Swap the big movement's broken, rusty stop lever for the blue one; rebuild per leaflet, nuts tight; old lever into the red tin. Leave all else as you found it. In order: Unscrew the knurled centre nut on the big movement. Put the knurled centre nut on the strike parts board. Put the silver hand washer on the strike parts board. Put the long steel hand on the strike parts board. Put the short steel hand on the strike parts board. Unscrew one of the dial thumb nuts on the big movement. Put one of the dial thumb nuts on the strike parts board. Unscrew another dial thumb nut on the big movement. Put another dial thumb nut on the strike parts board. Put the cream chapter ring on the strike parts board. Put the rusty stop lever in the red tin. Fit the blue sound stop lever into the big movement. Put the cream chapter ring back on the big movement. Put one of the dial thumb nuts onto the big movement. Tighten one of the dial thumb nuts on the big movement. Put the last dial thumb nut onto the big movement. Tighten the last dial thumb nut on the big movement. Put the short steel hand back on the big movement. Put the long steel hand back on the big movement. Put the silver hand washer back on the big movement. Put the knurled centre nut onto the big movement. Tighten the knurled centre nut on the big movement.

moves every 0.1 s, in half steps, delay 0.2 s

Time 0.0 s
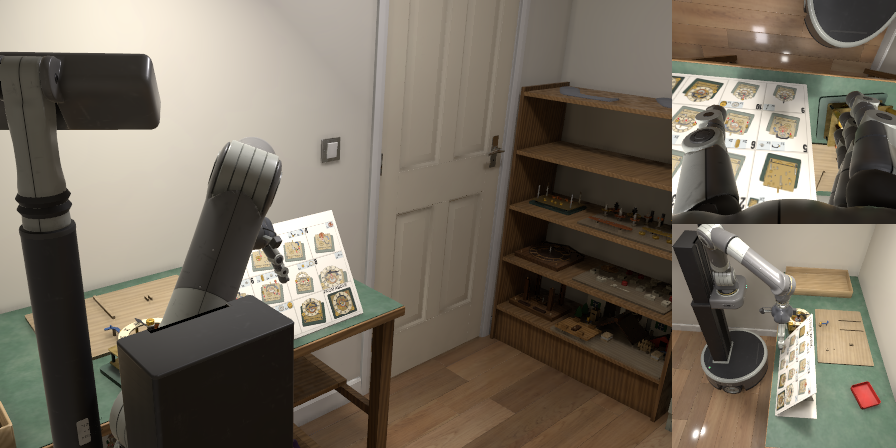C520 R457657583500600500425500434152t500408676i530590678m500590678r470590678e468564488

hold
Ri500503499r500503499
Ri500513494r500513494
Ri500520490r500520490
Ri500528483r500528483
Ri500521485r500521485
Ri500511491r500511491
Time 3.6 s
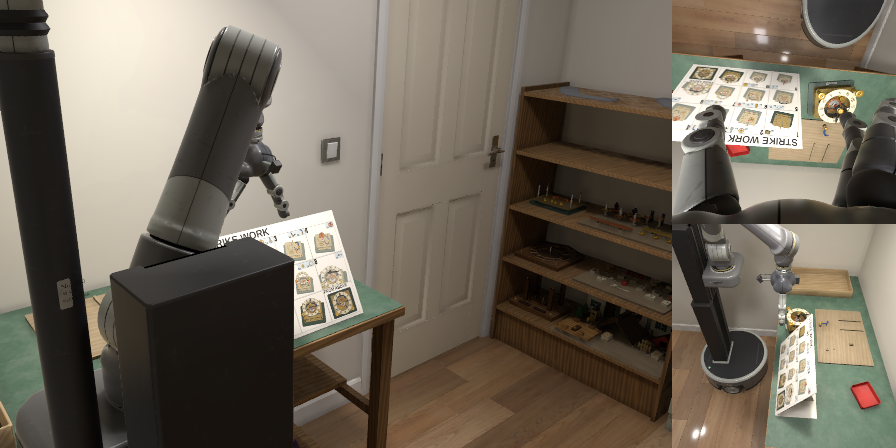C520 R457615583500600500425500434152t500407676i530622659m500590678r470622659e468522487

hold
B500500496
B500500489
B500500481
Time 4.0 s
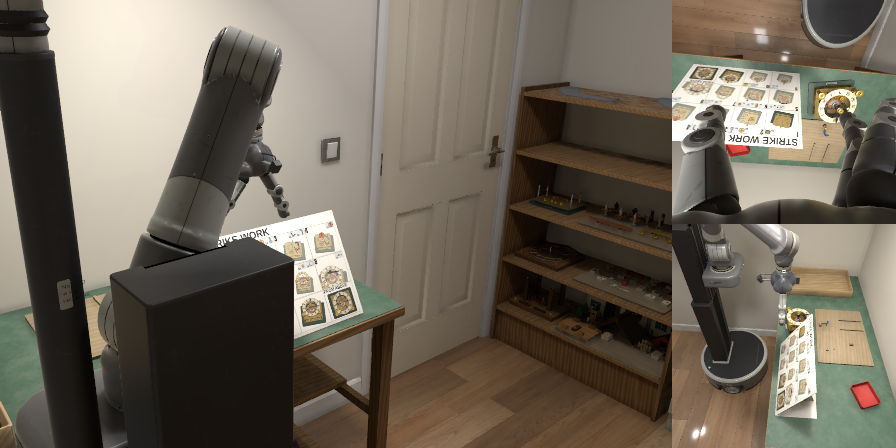C520 R457615583500600500425500434152t500407676i530622659m500590678r470622659e468522488

B500500475
B500500468
R502498499 B500500462
B500500455
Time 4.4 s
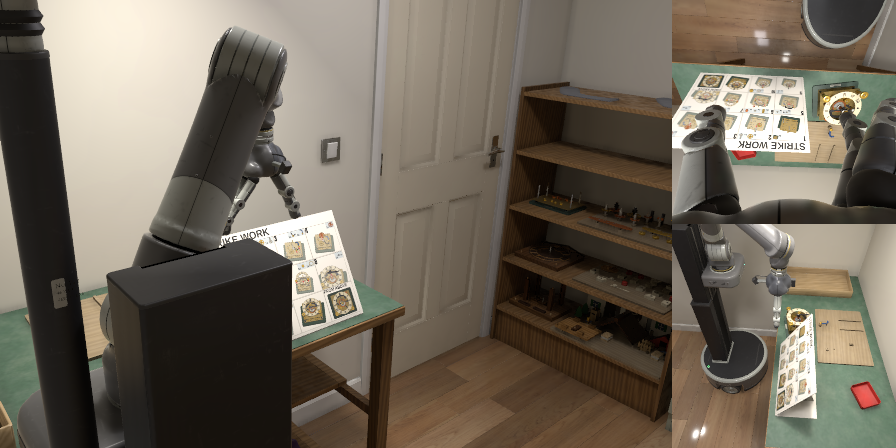C520 R465615582500600500422500438152t500407676i530622659m500590678r470622659e471522487

B500500449
B500500444
R500500500 B500500439
B500500434
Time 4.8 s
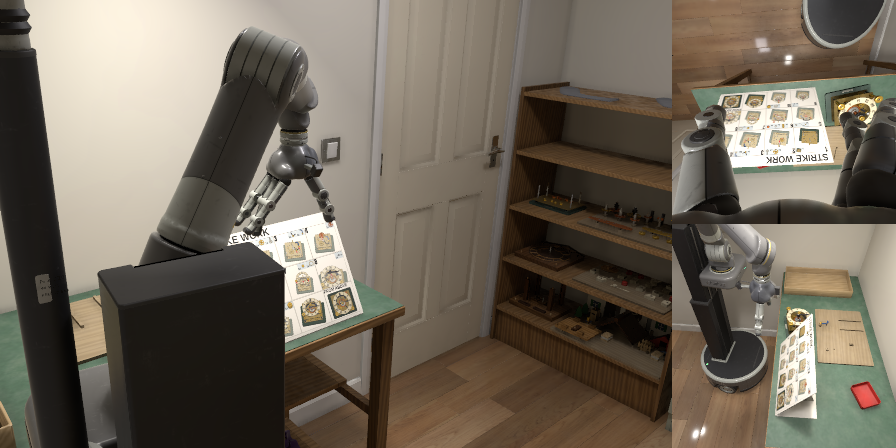C520 R484615579500600500414500449152t500407676i530622659m500590678r470622659e478522483

B500500430
B500500427
B500500424
R502500499 B500500421
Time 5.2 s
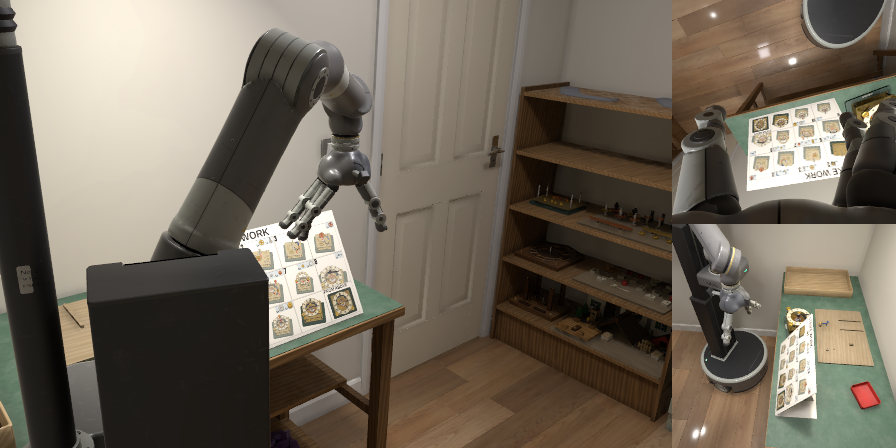C520 R512615569500600500406500467152t500407676i530622659m500590678r470622659e487522477

B500500419
B500500418
B500500417
B500500418
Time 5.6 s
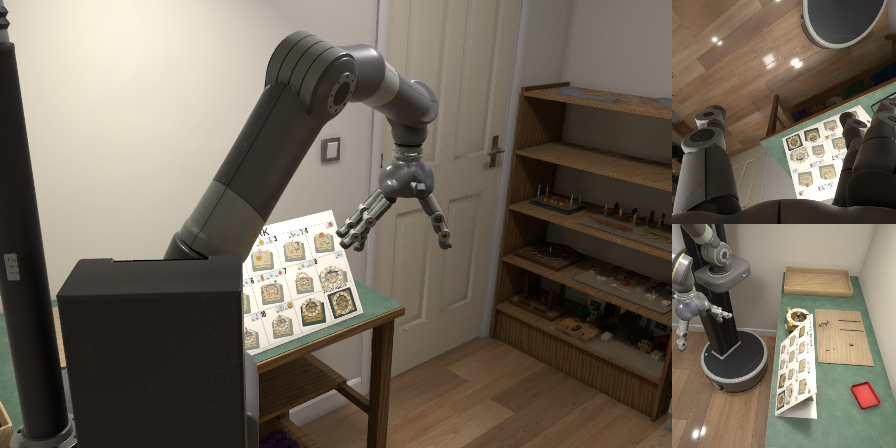C520 R543615550500600500400500491152t500407676i530622659m500590678r470622659e495522467

B500500418
B500500419
B500500421
B500500424
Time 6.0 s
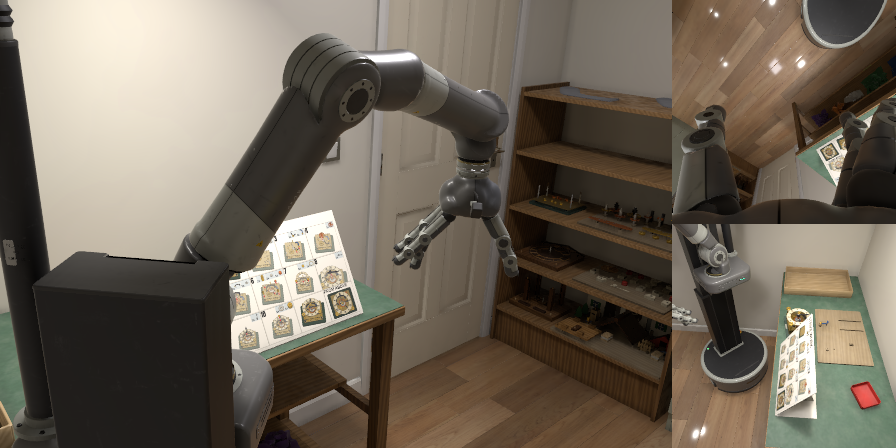C520 R569615523500600500401500516152t500407676i530622659m500590678r470622659e502522454

B500500427
B500500430
B500500434
R500500502 B500500439
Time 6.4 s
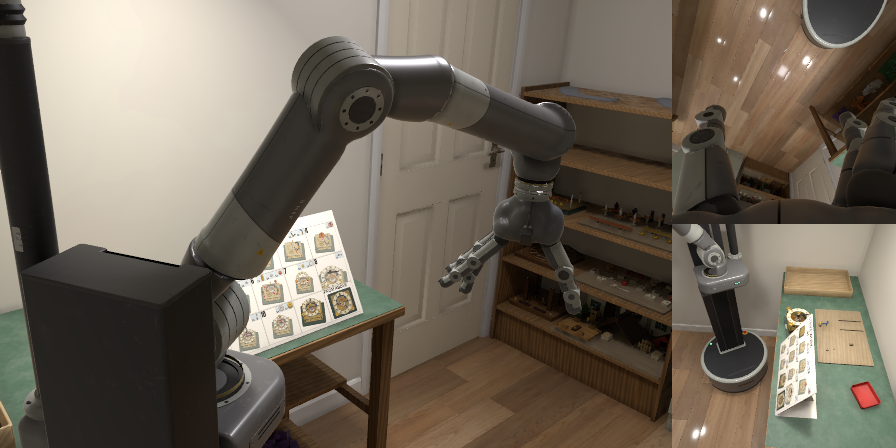C520 R586615492500600500408500539152t500407676i530622659m500590678r470622659e505522441

B500500445
B500500450
B500500455
R498498501 B500500462
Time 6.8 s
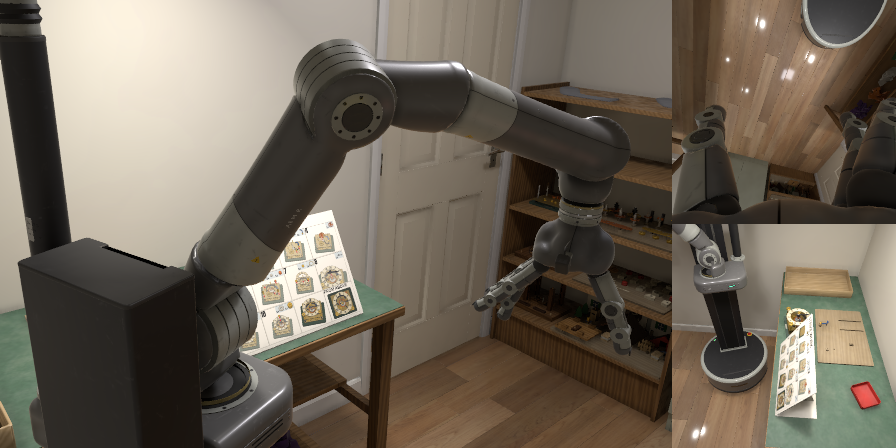C520 R594615466500600500417500556152t500407676i530622659m500590678r470622659e505522431

B500500469
R500500502 B500500475
B500500482
R500500502 B500500490
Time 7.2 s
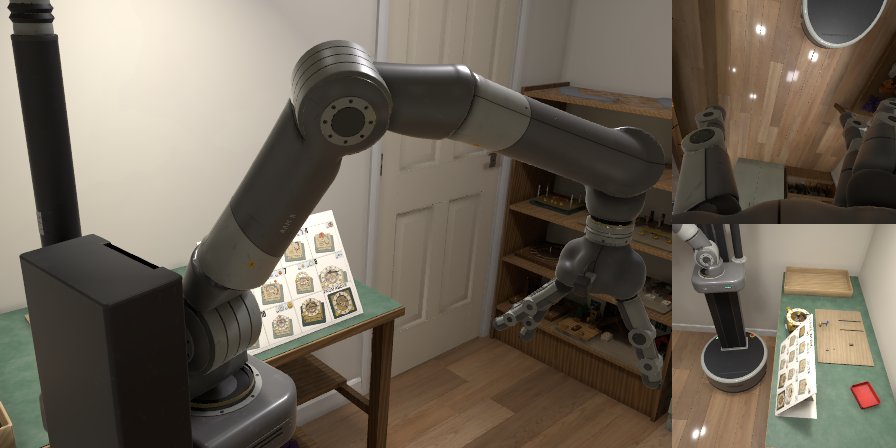C520 R597614448500600500424500565152t500407676i530622659m500590678r470622659e504522424

B501500496
B506500499
B515500500
B525500501
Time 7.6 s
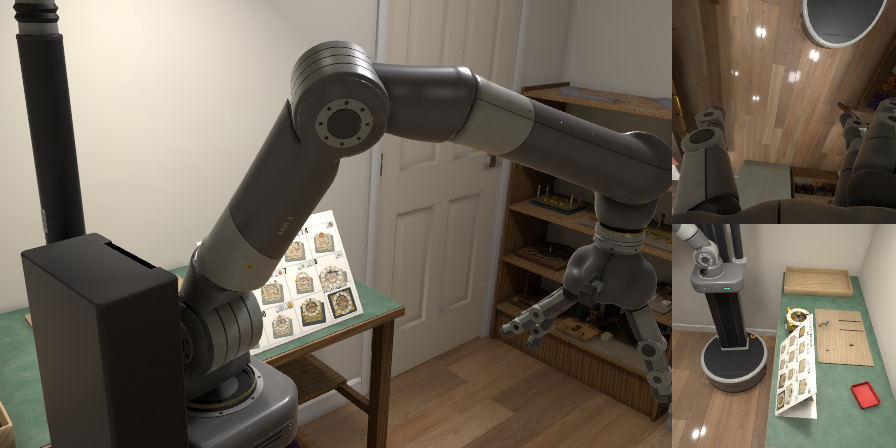C520 R597615443500600500427500568152t500407676i530622659m500590678r470622659e503522423

B535500501
B544500500
B551500499
B557500499
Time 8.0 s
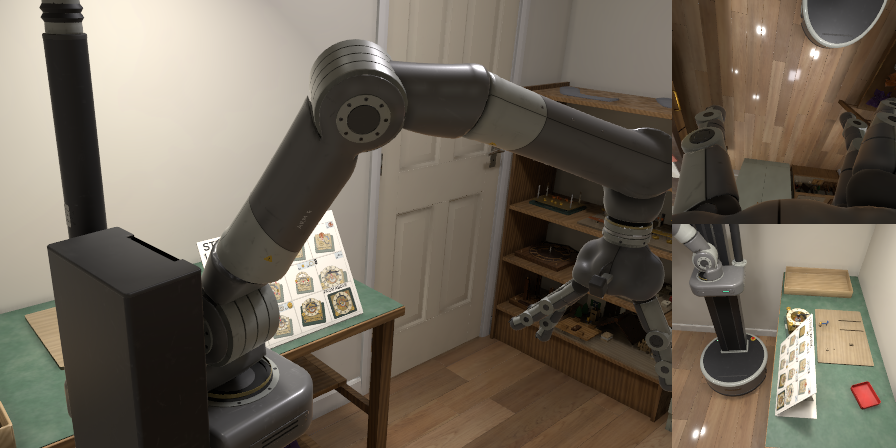C520 R605614452500600500427500568152t500407676i530622659m500590678r470622659e514522434

B562500499
B565500499
B566500499
B566500500
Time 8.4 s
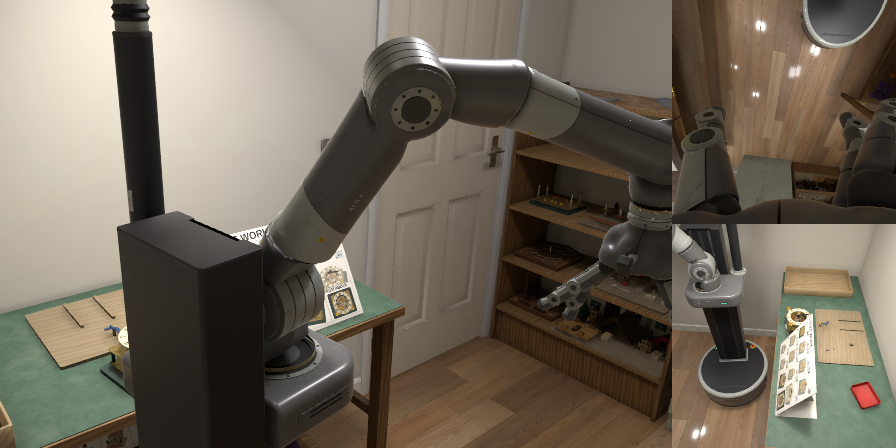C520 R621615468500600500427500568152t500407676i530622659m500590678r470622659e527522448

R500500500 B565500500
B562500499
B557500499
B551500499
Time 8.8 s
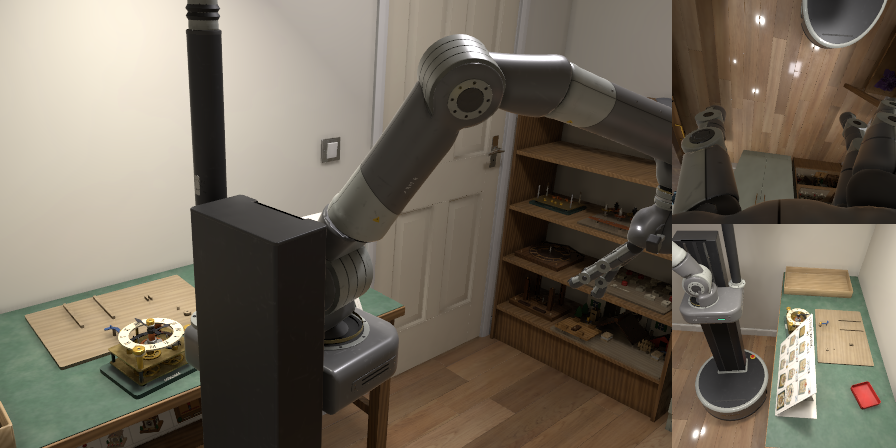C520 R641615490500600500427500568152t500407676i530622659m500590678r470622659e547522470

B543500499
B535500500
B526500500
B515500500
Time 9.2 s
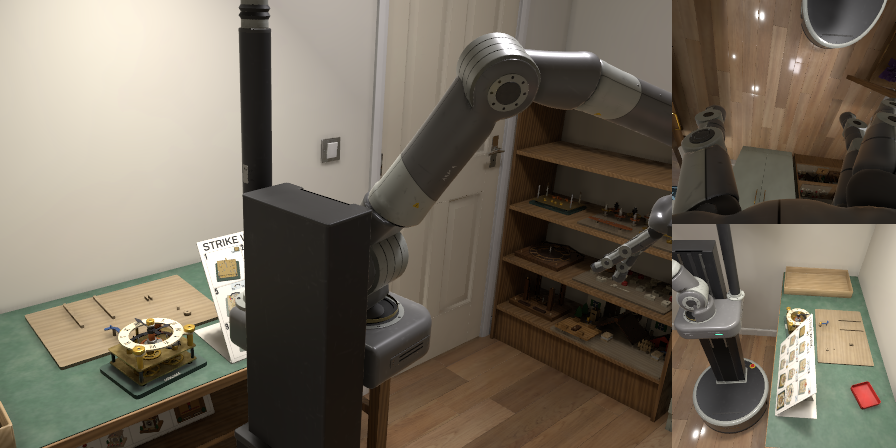C520 R657615506500600500427500569152t500407676i530622659m500590678r470622659e563522486

B506500501
B501500504
B499500511
B499500519
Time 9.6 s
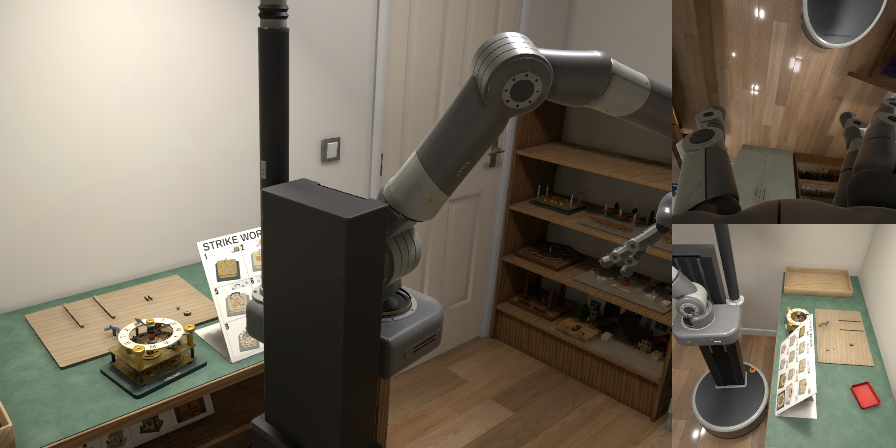C520 R662615512500600500427500568152t500407676i530622659m500590678r470622659e568522492

B500500526
R500500502 B500500532
B500500538
R500500502 B500500545
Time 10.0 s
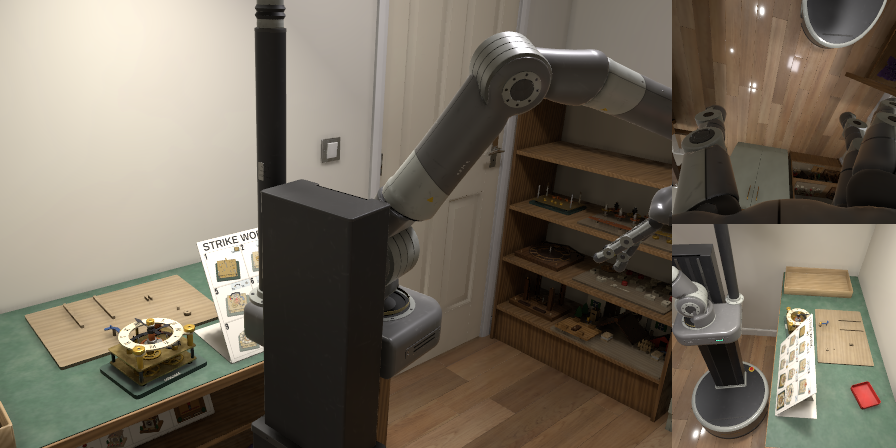C520 R661615519500600500424500565152t500407676i530622659m500590678r470622659e569522494

B500500551
B500500556
B500500561
B500500566
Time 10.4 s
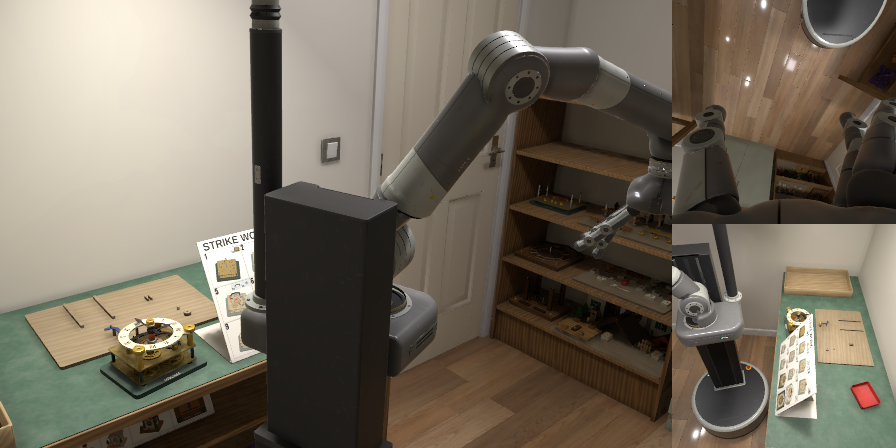C520 R658615539500600500416500554152t500407676i530622659m500590678r470622659e570522502

B500500570
R498500501 B500500574
B500500577
B500500578
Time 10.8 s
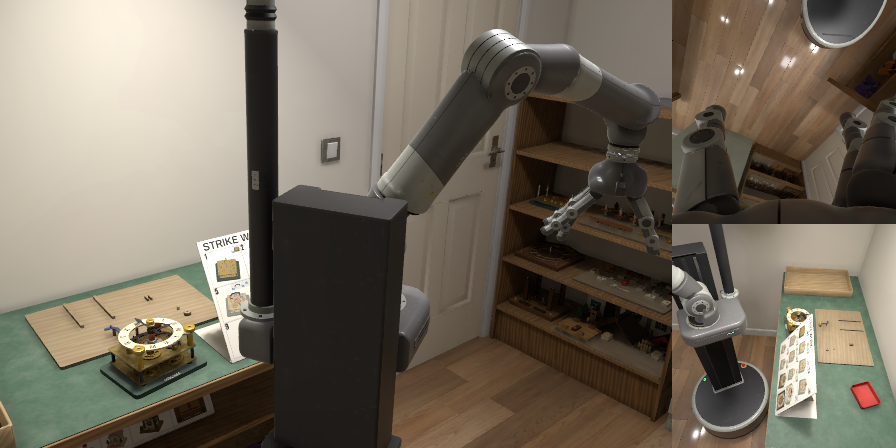C520 R648615567500600500407500536152t500407676i530622659m500590678r470622659e569522513

B500500580
B500500582
B500500583
B500500582
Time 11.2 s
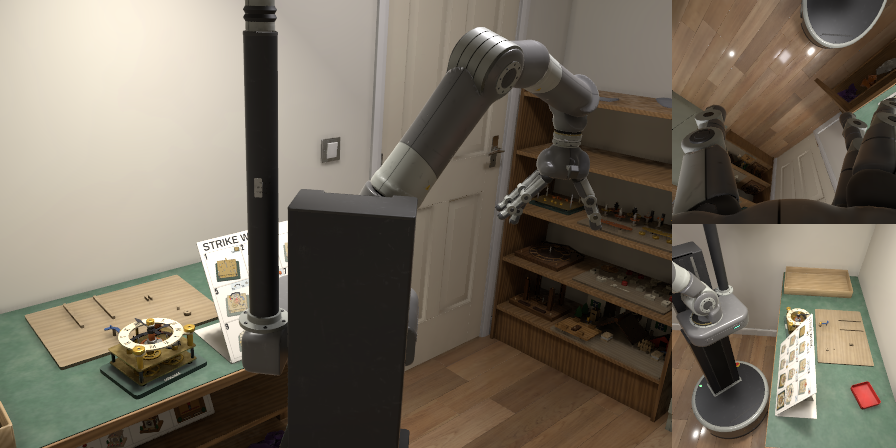C520 R629615597500600500401500512152t500407676i530622659m500590678r470622659e566522526

B500500582
R500498500 B500500581
B500500578
R500500500 B500500575
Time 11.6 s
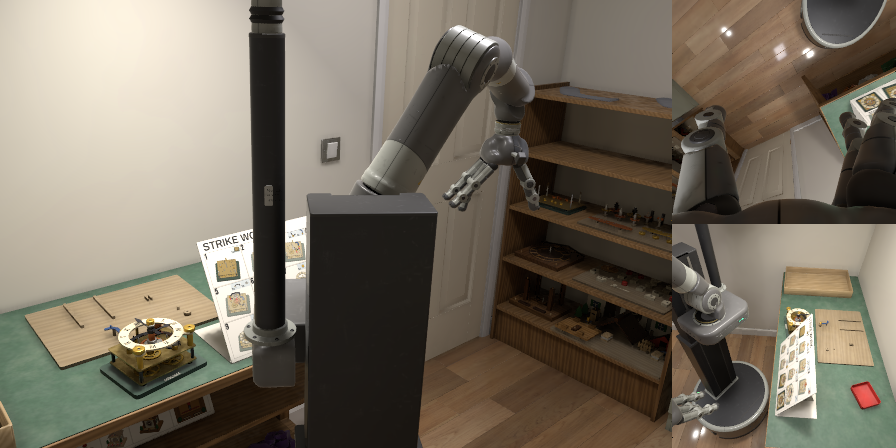C520 R602615623500600500401500487152t500407676i530622659m500590678r470622659e559522538

B500500572
B500500569
B500500565
B500500560
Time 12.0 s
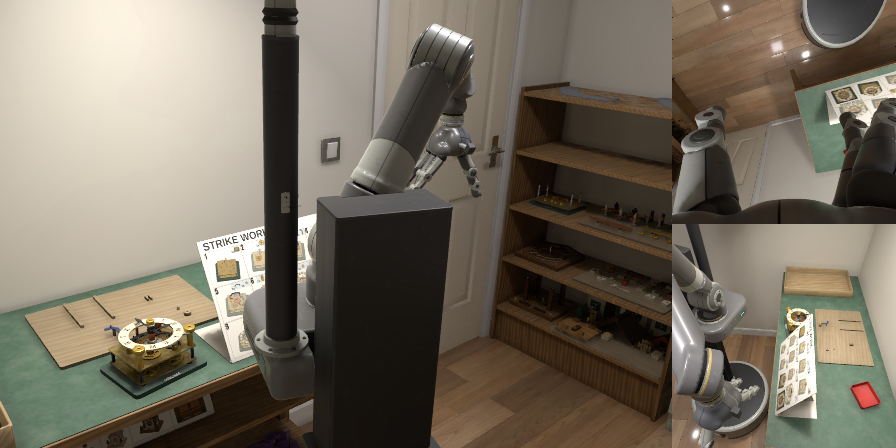C520 R572615641500600500407500464152t500407676i530622659m500590678r470622659e550522548

B500500554
B500500548
R502500499 B500500542
B500500536
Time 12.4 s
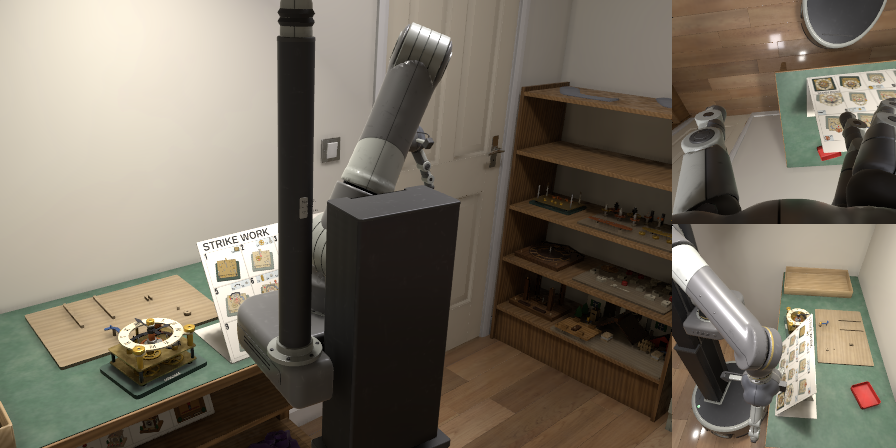C520 R546615649500600500415500447152t500407676i530622659m500590678r470622659e541522553

B500500530
B500500523
B500500516
R502500500 B500500509
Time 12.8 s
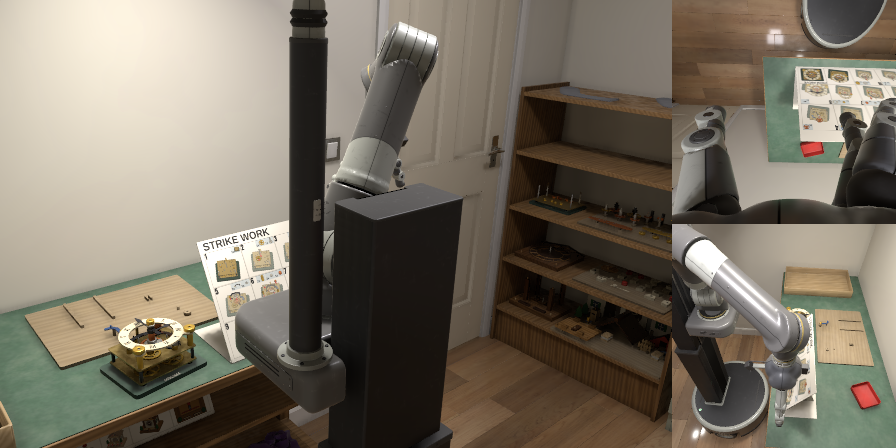C520 R529615651500600500422500438152t500407676i530622659m500590678r470622659e536522556

hold
hold
hold
hold
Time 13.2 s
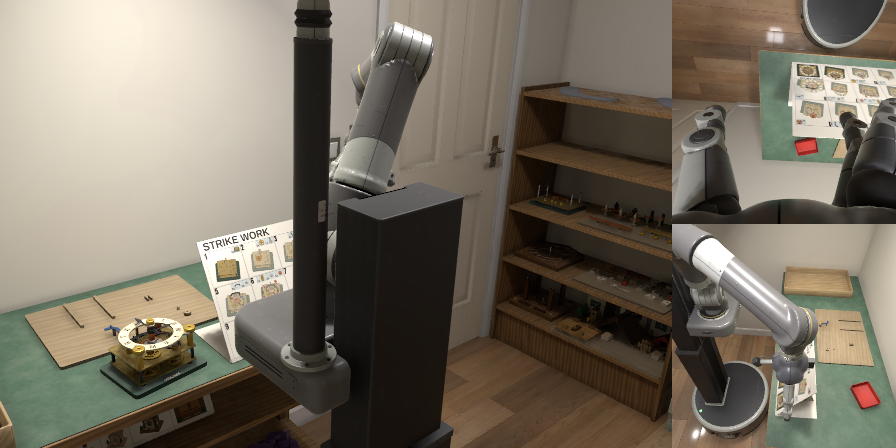C520 R525615652500600500424500435152t500407676i530622659m500590678r470622659e534522557

hold
Re482494500
Re469490501
Re469490501
Re471492500
